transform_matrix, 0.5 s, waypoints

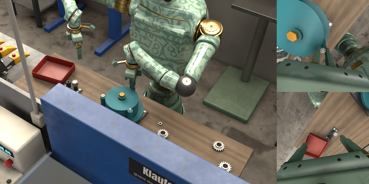R 334 -346 218, 0 0 -100, 62 78 0, 110. L 333 -4 155, 1 2 -100, -95 -30 -1, 16. Base. Camera 1424 693 1404, -60 -37 -71, -54 84 3
right matrix: -0.782 0.624 -0.002 0.334 0.624 0.782 0.003 -0.346 0.004 0.001 -1.000 0.218; gripper: 0.110
left matrix: 0.304 -0.953 0.005 0.333 -0.953 -0.304 0.016 -0.004 -0.014 -0.010 -1.000 0.155; gripper: 0.016
base: 0.000 0.000 0.000

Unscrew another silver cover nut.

right matrix: -0.782 0.624 -0.002 0.334 0.624 0.782 0.003 -0.346 0.004 0.001 -1.000 0.217
left matrix: 0.981 -0.192 0.001 0.333 -0.192 -0.981 0.016 -0.004 -0.002 -0.016 -1.000 0.156; gripper: 0.000
